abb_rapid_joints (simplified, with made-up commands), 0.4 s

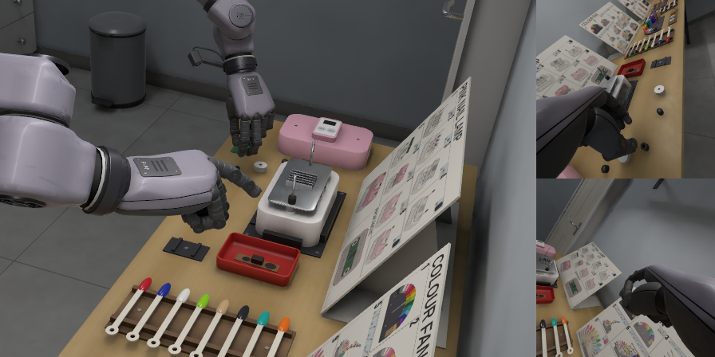R joints -34 23 127 66 -38 -53, 329 -200 292, 35 33 -88, 64 60 48, 0, tips 32 78 95, 26 110 122, 5 41 64, -11 37 59, -27 36 54. L joints -33 28 90 72 -39 -77, 185 359 71, 0 0 -100, -69 73 0, 24, tips 15 -27 124, 22 -66 125, 5 -66 125, -11 -40 66, -27 -38 59. Torso joints 700. Base. Camera 540 -801 759, -21 82 -53, 95 30 10
T_ROB_R: MoveAbsJ [-33.7,23.5,126.9,65.9,-37.7,-52.8], v10, fine, tool0;
T_ROB_R: g_MoveTo 0.0;
T_ROB_R: Set_thumb [32.5,77.8,94.8];
T_ROB_R: Set_index [26.4,110.1,121.8];
T_ROB_R: Set_middle [5.0,40.5,63.8];
T_ROB_R: Set_ring [-11.2,37.4,58.6];
T_ROB_R: Set_little [-26.8,36.0,54.3];
T_ROB_L: MoveAbsJ [-32.7,28.3,90.2,72.5,-38.8,-77.1], v10, fine, tool0;
T_ROB_L: g_MoveTo 24.2;
T_ROB_L: Set_thumb [15.1,-26.9,124.2];
T_ROB_L: Set_index [22.2,-66.2,125.4];
T_ROB_L: Set_middle [5.0,-65.9,125.4];
T_ROB_L: Set_ring [-11.3,-40.2,65.9];
T_ROB_L: Set_little [-27.1,-37.8,59.4];
Set_torso [699.7];
Set_base [0.0,0.0,0.0];

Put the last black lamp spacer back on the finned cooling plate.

T_ROB_R: MoveAbsJ [-33.7,23.4,126.9,65.8,-37.7,-52.8], v10, fine, tool0;
T_ROB_R: Set_thumb [32.4,78.6,94.7];
T_ROB_R: Set_index [26.7,110.2,121.7];
T_ROB_R: Set_middle [5.0,40.5,63.7];
T_ROB_R: Set_ring [-11.1,37.2,58.4];
T_ROB_R: Set_little [-26.7,36.0,54.2];
T_ROB_L: MoveAbsJ [-29.4,27.2,81.3,79.0,-37.7,-85.6], v100, fine, tool0;
T_ROB_L: g_MoveTo 24.6;
T_ROB_L: Set_thumb [15.0,-26.9,124.2];
T_ROB_L: Set_index [22.3,-66.2,125.4];
T_ROB_L: Set_ring [-11.4,-40.2,65.9];
T_ROB_L: Set_little [-27.1,-37.8,59.5];
Set_base [0.0,-0.1,0.0];
